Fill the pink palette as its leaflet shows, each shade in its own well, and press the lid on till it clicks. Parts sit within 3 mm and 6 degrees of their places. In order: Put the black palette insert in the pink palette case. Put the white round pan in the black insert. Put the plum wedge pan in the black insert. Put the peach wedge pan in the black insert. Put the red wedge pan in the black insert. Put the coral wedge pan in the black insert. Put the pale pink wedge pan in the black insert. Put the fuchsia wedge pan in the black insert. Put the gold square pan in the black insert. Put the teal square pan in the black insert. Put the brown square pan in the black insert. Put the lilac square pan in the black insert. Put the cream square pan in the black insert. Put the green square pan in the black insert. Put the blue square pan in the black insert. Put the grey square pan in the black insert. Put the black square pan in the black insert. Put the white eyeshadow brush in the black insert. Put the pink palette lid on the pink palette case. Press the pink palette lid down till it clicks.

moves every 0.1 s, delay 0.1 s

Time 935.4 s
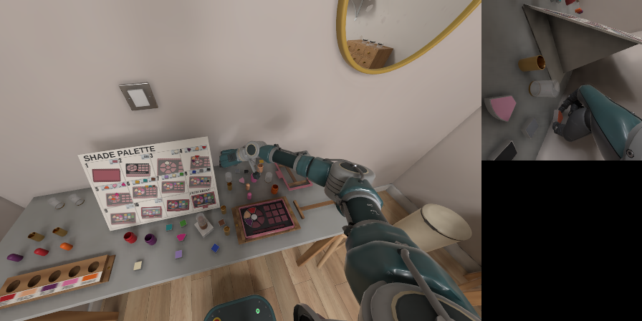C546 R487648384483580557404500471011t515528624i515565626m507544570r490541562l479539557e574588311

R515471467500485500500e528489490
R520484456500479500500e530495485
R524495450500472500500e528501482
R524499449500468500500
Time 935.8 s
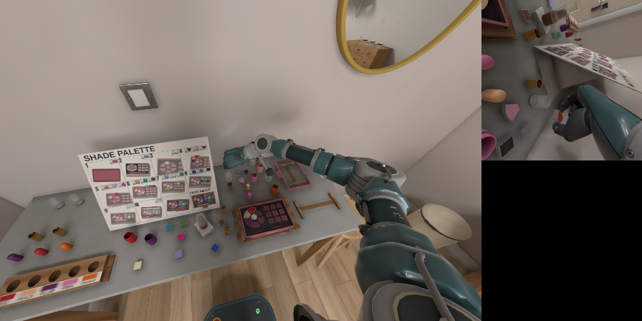C546 R493638370470580552414501449011t515528624i515565626m507544570r490541562l479539557e585583307

R524500449500465500500
R523500450500464500500
R523501450500464500500e510498493
R523501450500464500500e508496495
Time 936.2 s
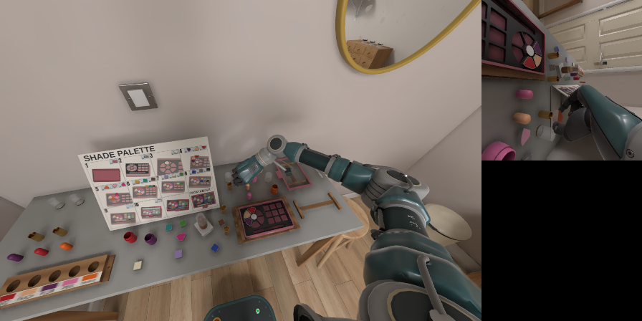C546 R502638349449580533447501415011t515528624i515565626m507544570r490541562l479539557e593584301

R523500450500464500500e506496496
R523501450499465499500e505498496
R521502451499468499500e506499495
R520504453500473500500e508498494
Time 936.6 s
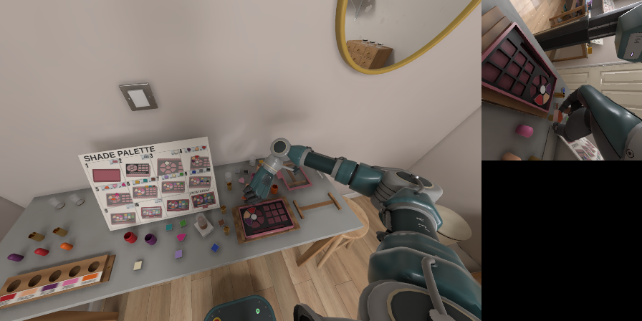C546 R511638328440580505492501400011t515528624i515565626m507544570r490541562l479539557e597582298

R517509459500478500500
R514514466499484499500
R508519478499490499500
R504521489
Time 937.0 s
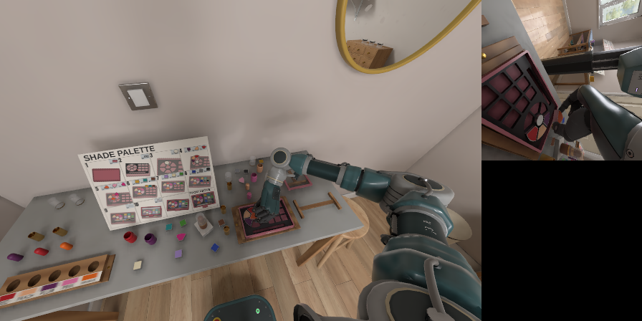C546 R518642313441580488520500402011t515528624i515565626m507544570r490541562l479539557e600582296

R501514496500498500500
hold
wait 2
R499501499
R500503499
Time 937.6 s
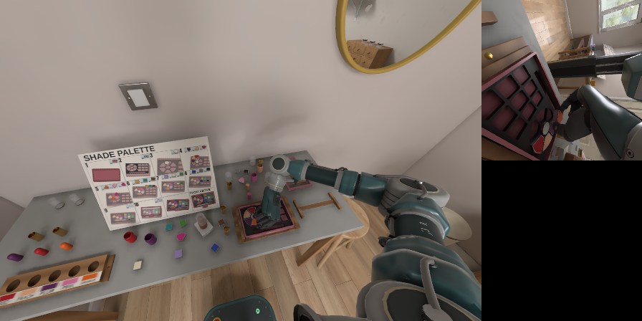C546 R519646311441580487523500403011t515528624i515565626m507544570r490541562l479539557e600584295

R500505499
R501505500
R500504500
hold
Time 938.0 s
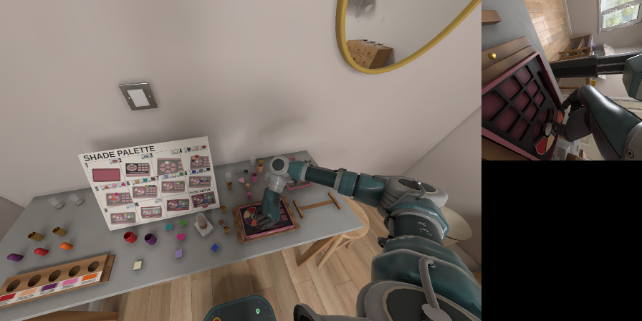C546 R519648311441580487523500403011t515528624i515565626m507544570r490541562l479539557e599585295

hold
R499500498
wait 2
Rt501502500i500498500
Rt500501500i500499500
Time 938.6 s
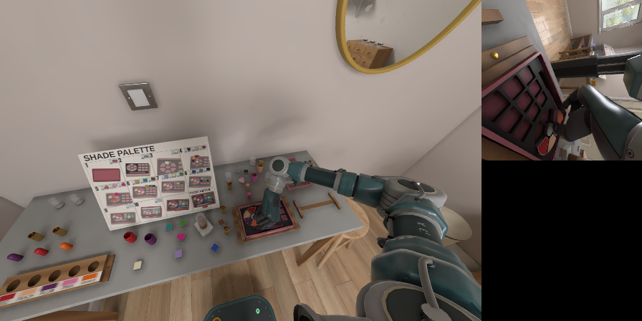C546 R519649311441580487523500403011t515528624i515565626m507544570r490541562l479539557e599585295

Rt500499500i500501500
Rt500498500i500502500
Rt500497500i500503500
Rt500497500i500503500
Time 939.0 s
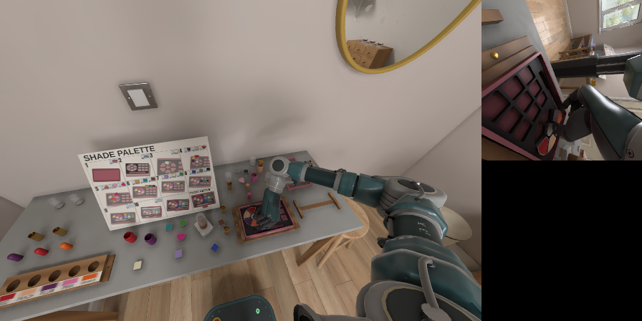C546 R519649311441580487523500403013t515527625i515567626m507544570r490541562l479539557e599585295

Rm500500502r500500502l500500501
Rl500500502
Rm500500502r500500502
Rm500500502r500500502l500500502
R499498499
R499496499r500499501
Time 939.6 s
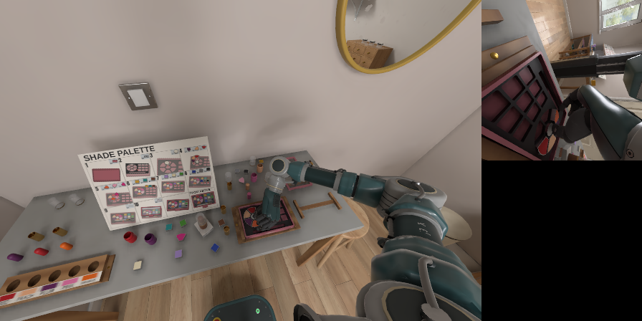C546 R519649311441580487523500403017t515524625i515570626m507543573r490541565l479539559e599585295

R500494499
R500492499
R499493499
R499496499
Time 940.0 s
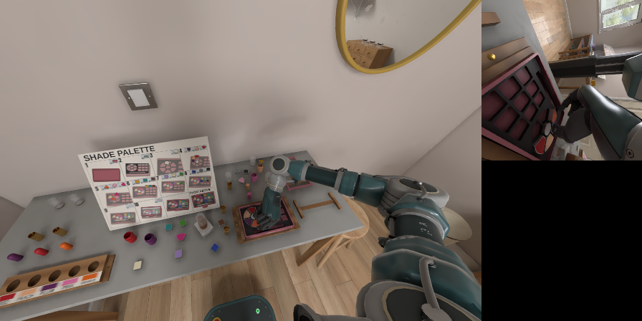C546 R519647311441580487523500403017t515524625i515570626m507543574r490540566l479539560e600584295

hold
hold
R502497507503503501500
R505495514506505501500
R508497519507506502500
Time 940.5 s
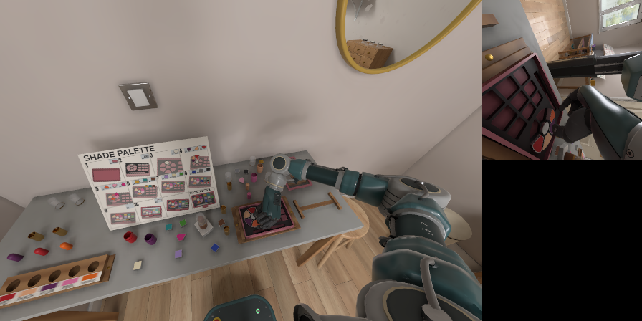C546 R519646312441580488521502402017t515524625i515570626m507543574r490540566l479539560e600583294

R507501518507505502500
R504507513505504501500
R501510506
R500508500
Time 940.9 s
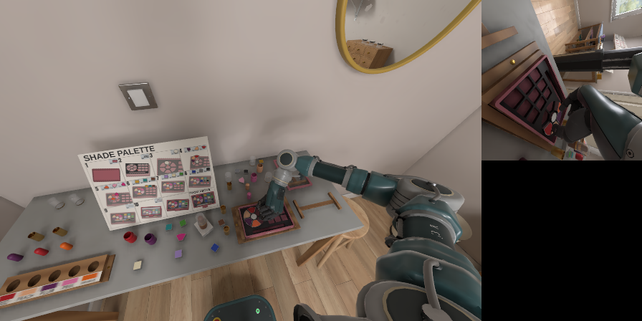C546 R522646320438579500514511402017t515524625i515570626m507543574r490540566l479539560e602582293

hold
hold
hold
R499500499
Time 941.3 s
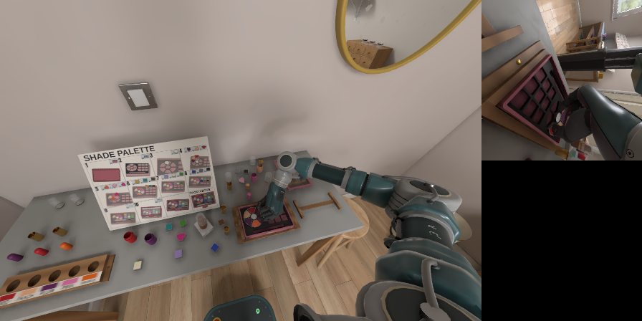C546 R522648320439579500514511402017t515524625i515570626m507543574r490540566l479539560e602583293

R499501499
R499503499
R498502498e500497501
R497501497
R496499496
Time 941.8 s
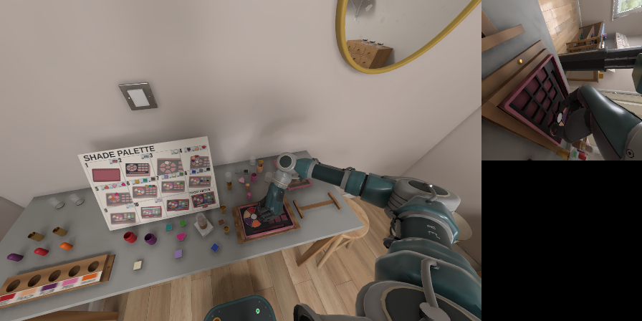C546 R522649320438579500514511402017t515524625i515570626m507543574r490540566l479539560e602583293

R496500496
R498498498
R500497500
hold
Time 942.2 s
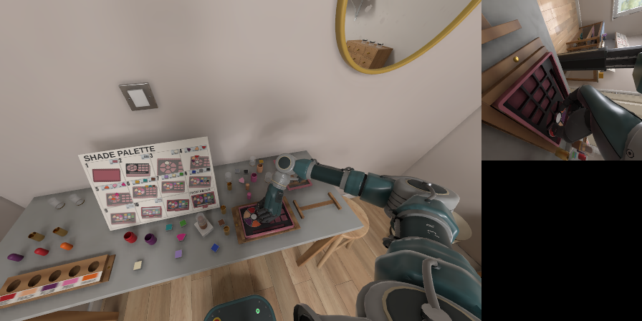C546 R521649319439579500514511402017t515524625i515570626m507543574r490540566l479539560e602583293

hold
hold
R497492492498498499500
R495486484495496499500
R493490480493494498500
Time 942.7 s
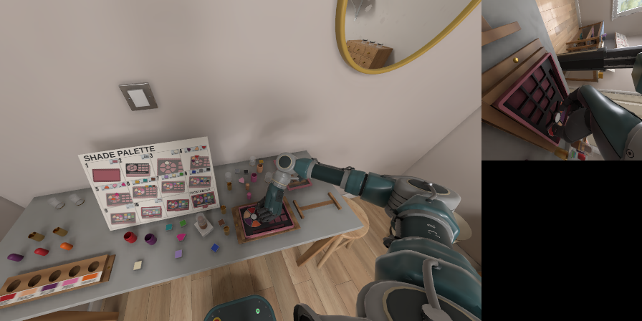C546 R521647318439579498516509402017t515524625i515570626m507543574r490540566l479539560e602582293

R494499480492494498500
R495503487495496499500
hold
R499500498
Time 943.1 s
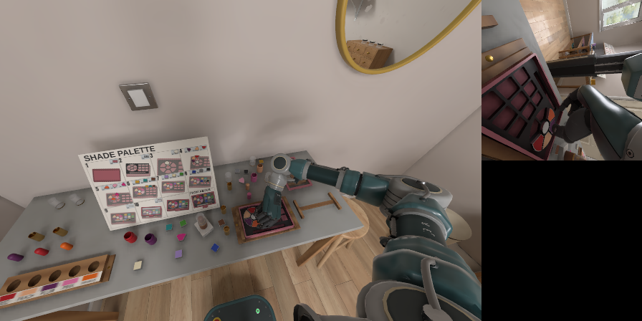C546 R519646312441580487522501402017t515524625i515570626m507543574r490540566l479539560e600584295

hold
R499498500499501500500t500498500i500501500
R497492506498506500500t500497500i500503500
R495486514497512499500
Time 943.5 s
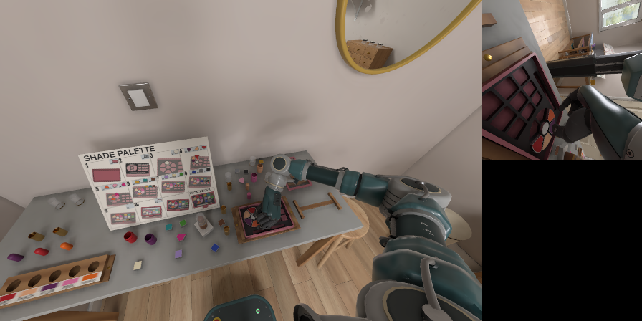C546 R519646312441579487521500402018t515524625i515570626m507543574r490540566l479539560e600583295

R492486524495521498500
R490491531493529497500
R488496535491535496500e501498500
R487498536490539495500e502497499
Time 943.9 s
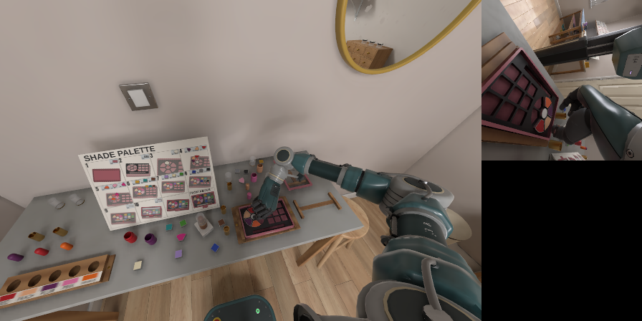C546 R516641321441581498494493400021t515522625i515572626m507543574r490540566l479539560e600583295

R486498537490542493500
R486498536491542491500
R486498535491542489500
R485498536491541488500
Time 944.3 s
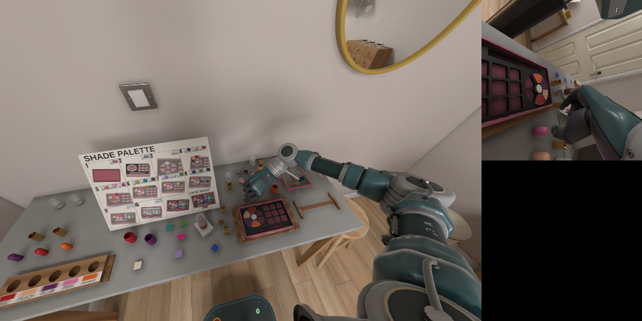C546 R512641337454587517441484421021t515522625i515572626m507543574r490540566l479539560e600582295

R484499537492539487500e489488516
R484501537493535487500
R485506534494529488500
R488512528496522490500
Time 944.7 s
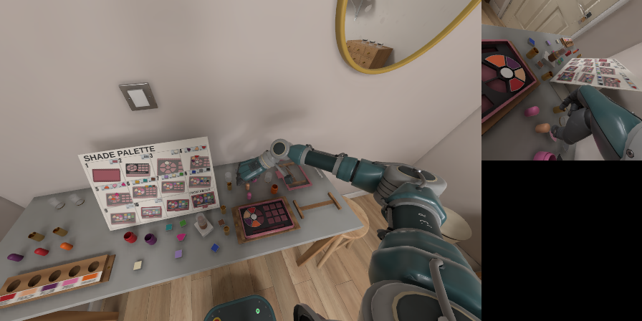C546 R507642353482596523407491465021t515522625i515572626m507543574r490540566l479539560e596578301

R492517519498514493500
R496519509499507497500
R498514502500503499500
hold
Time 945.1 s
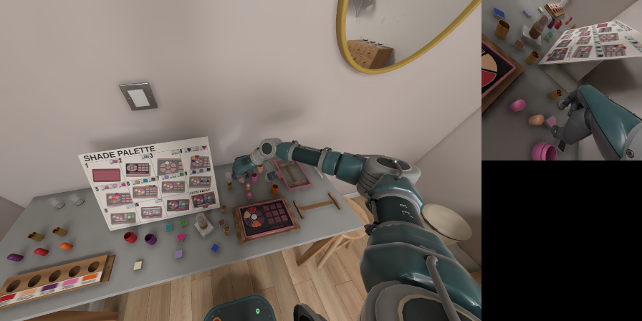C546 R505648361497598520401500487021t515522625i515573626m507543574r490540566l479539560e589579306

R499500499
hold
hold
R499501500
R499503502500499500500
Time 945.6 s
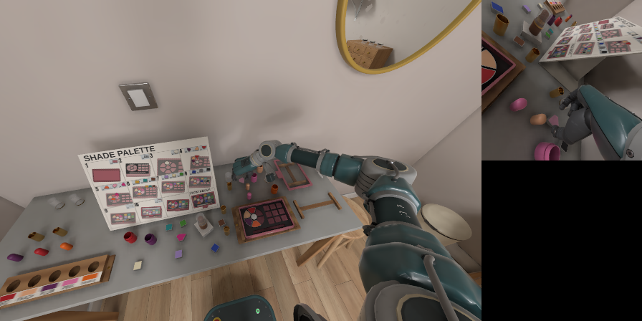C546 R504650362497598521401500487021t515522625i515572626m507543574r490540566l479539560e588579306

R499504503500498499500
R500504503
R499504501
R499505500
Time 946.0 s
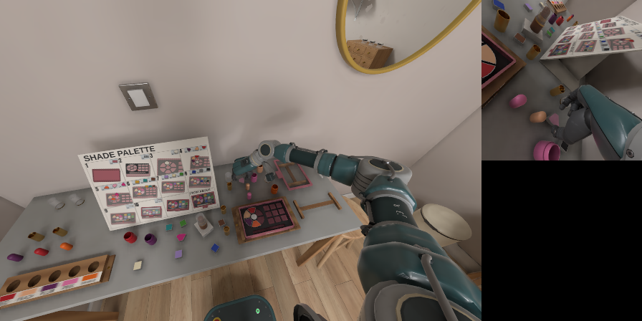C546 R505652363498598520401501486021t515522625i515572626m507543574r490540566l479539560e587581307

R499504499
R499504499
R499504499
R500505499
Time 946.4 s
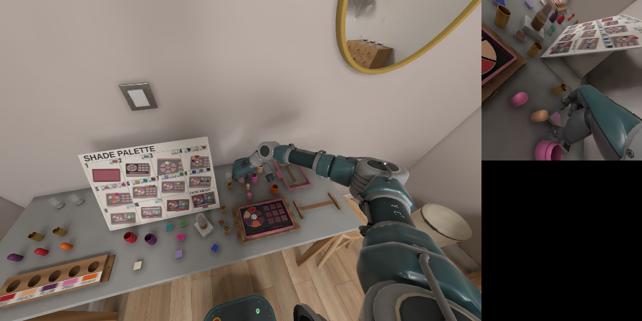C546 R504653364498598521401501486021t515522625i515572626m507543574r490540566l479539560e586581307

R500505499
R500505499
hold
R500499499
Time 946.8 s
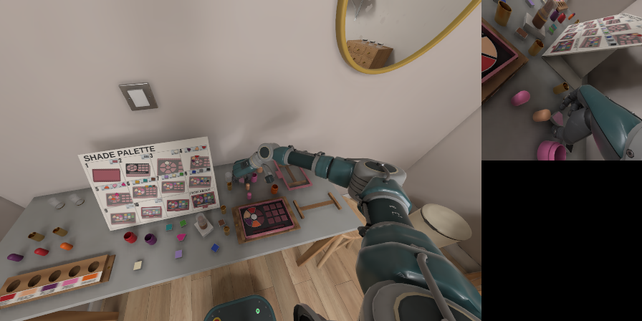C546 R504655364497598521401500486021t515521625i515572626m507543574r490540566l479539560e586582307

hold
Ri499500499
hold
hold
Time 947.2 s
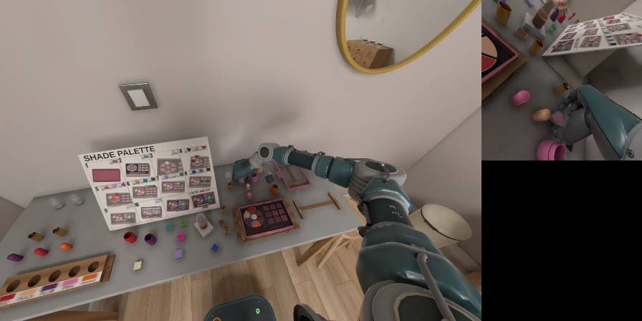C546 R504655364498598521401501486021t515521625i515572625m507543574r490540566l479539560e586582307

hold
R499499498t500506500i500496501
R498499499
R499499499i500496500
Rt500505500i500493500
R501500499t500505500i500493500
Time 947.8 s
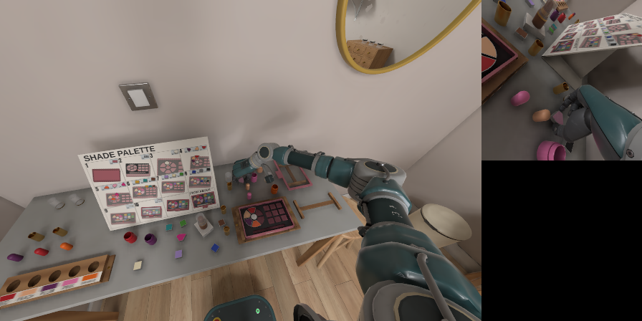C546 R504655364498598521401501486014t515527625i515569626m507543574r490540566l479539560e586582307

Rt500505500i501494500
Rt501502499i501496499
Rt501503499m500500499r500501499l500500498
Rm500500498r500501498
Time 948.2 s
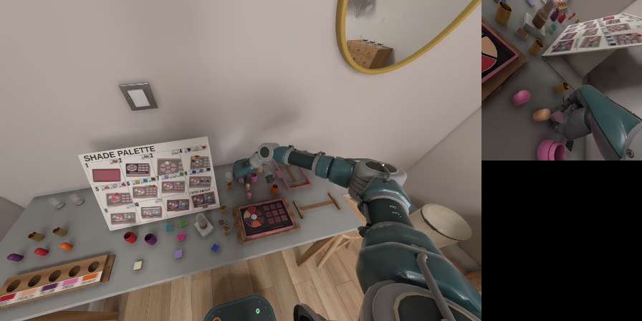C546 R505655364498598521401501486011t515528625i515565626m507543574r490540566l479539560e586582307

Rt500503499m500500497l500500498
Rr500500498
hold
R499497498
R499485498
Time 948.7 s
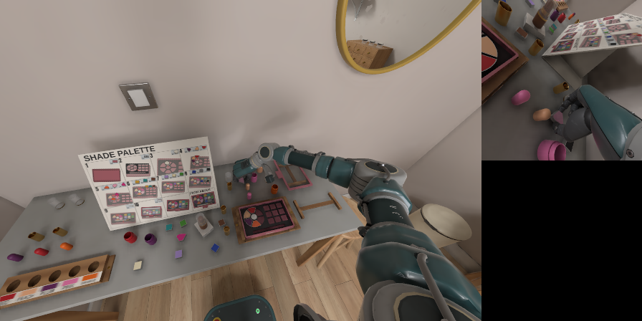C546 R505655364498598521401501486011t515528624i515565626m507544571r490541563l478539557e586582307

R500471497
R503461488501502500500
R508460476500505500500
R514471460500509500500
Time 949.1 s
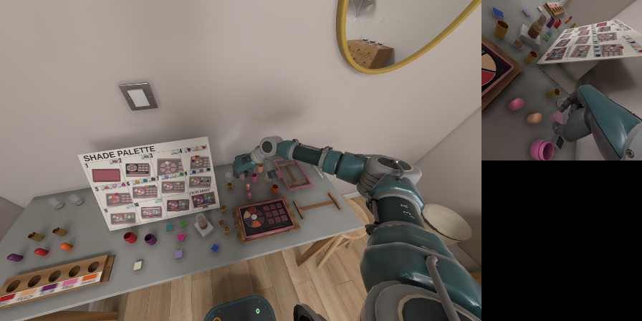C546 R506643361498598521401501488011t515528624i515565626m507544571r490541563l478539557e590578306

R518486448500513500500e539483470
R520497440500516501500e538486465
R521499439499517501500
R520501441499517501500
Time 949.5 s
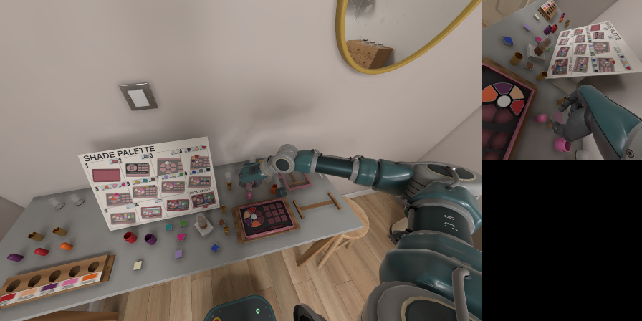C546 R514638337502598522400500510011t515528624i515565626m507544571r490541563l478539557e608570291

R518503446499515500500
R514508454499512500500
R512514463499509500500
R507519476500505500500
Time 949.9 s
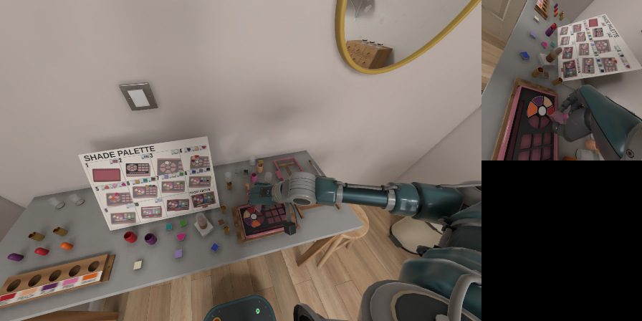C546 R520640320505598521403500526011t515528624i515565626m507544571r490541563l478539557e615569281

R503520488500502500500
R501514496
hold
hold
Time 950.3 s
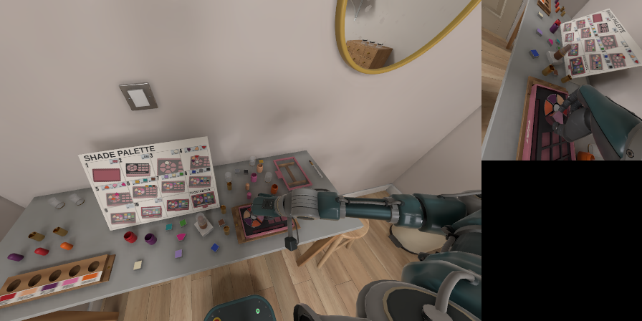C546 R522646316506598520404500529011t515528624i515565626m507544571r490541563l478539557e616570277

hold
R499501499
R500503499
R500505499
R500505499
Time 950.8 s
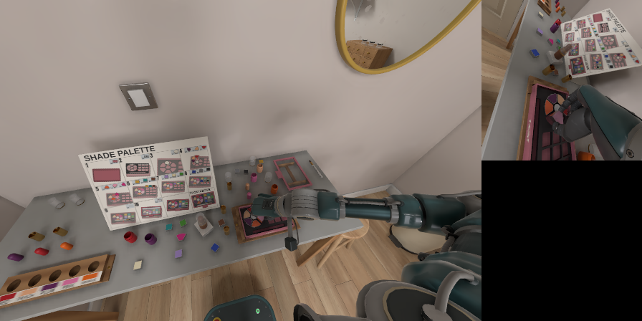C546 R523647316506598520404500529011t515528624i515565626m507544571r490541563l478539557e616571277

R499504499
R499503499
hold
hold
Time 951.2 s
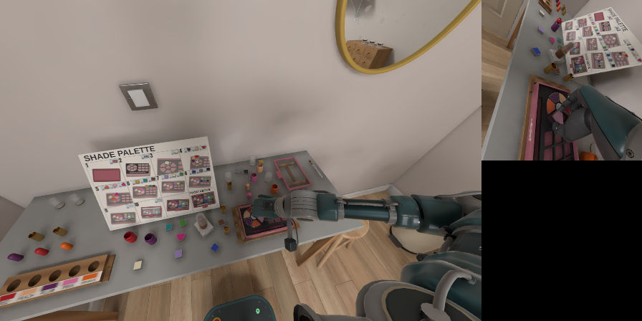C546 R523649316506598520404500529011t515528624i515565626m507544571r490541563l478539557e616571277

hold
Rt501502500i500498500l500500499
Rt500501500i500499500l500500499
Rt500499500i500501500l500500501
Rt500498500i500502500l500500501
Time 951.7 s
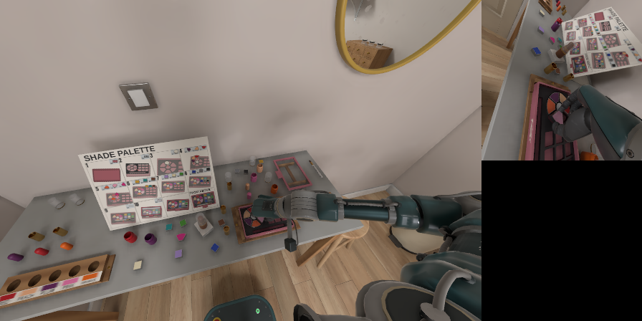C546 R523649316506598520404500529012t515528625i515565626m507543571r490541563l478539557e616571277

Rt500498500i500503500
Rt500497500i500503500
Rt500498500i500503500
Rm500500501r500500501
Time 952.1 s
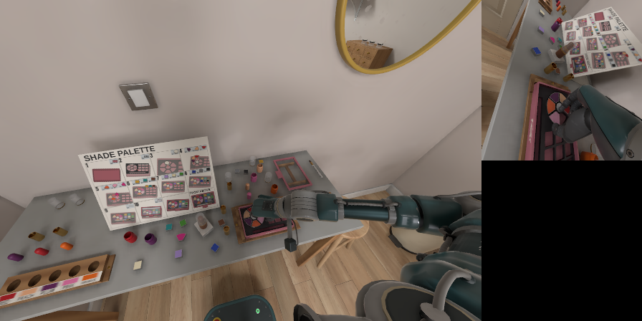C546 R523649316506598520404500529017t515525625i515569626m507543571r490541563l478539558e616571277

Rm500500502r500500502l501500501
Ri500500499
R500498498m500500502r500500502l501500502
R500496498
R499494499
R499493499m499500501
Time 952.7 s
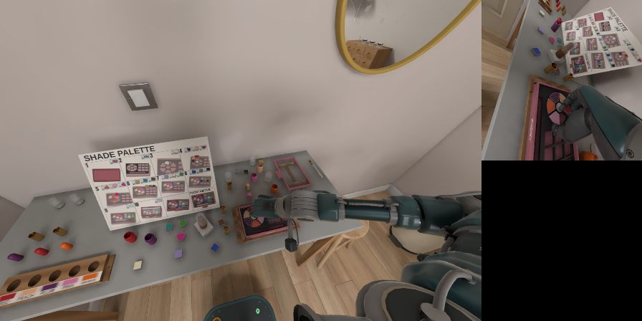C546 R523648316506598520404500529017t515524625i516569625m507543573r490541566l479539560e616571277

R499493499
R499495499
hold
hold
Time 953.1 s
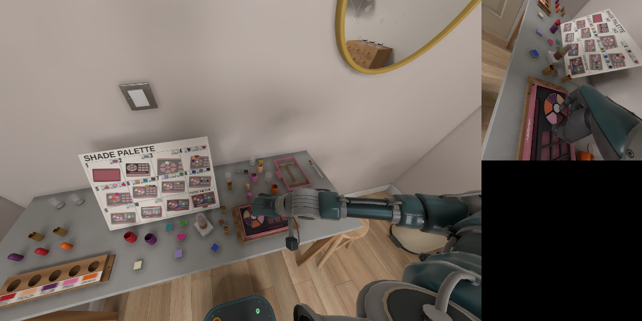C546 R523646316506598520404500529017t515524625i516570625m506543574r490541566l479539560e617570277

hold
hold
R493488495t500498500i499501500
R483477491
R465477484
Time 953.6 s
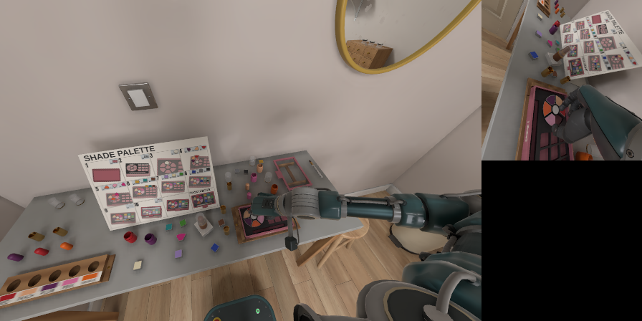C546 R520641314506598521404499529019t515523625i515570625m506543574r490541566l479539560e616570278

R450487477e471523537
R439495472
R438498472500498499500
R449499475500492499500
